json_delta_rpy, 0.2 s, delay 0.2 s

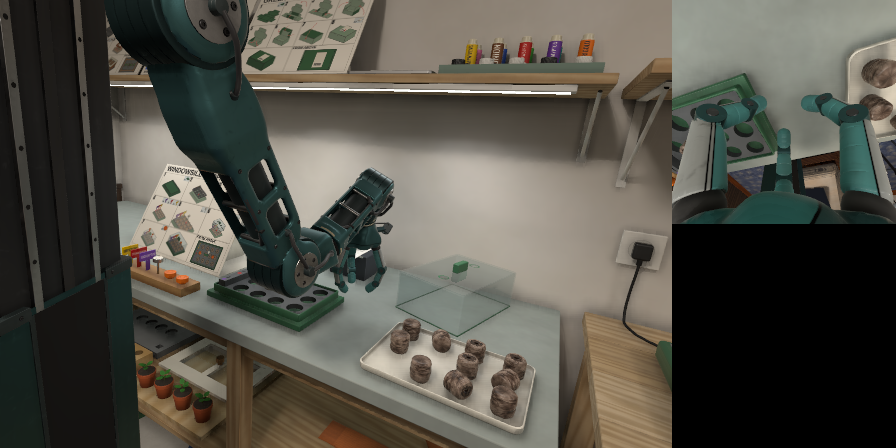R 263 427 85, 0 0 -100, 30 -95 0, 48, tips 0 -32 153, 28 16 152, -28 16 153. Base. Camera 289 -395 421, -9 97 -24, 99 11 7

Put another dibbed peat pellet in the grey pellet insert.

{"arm": {"position": {"x": 41.6, "y": -20.9, "z": -1.6}, "rotation": {"roll": 0.1, "pitch": 0.0, "yaw": -0.7}}}
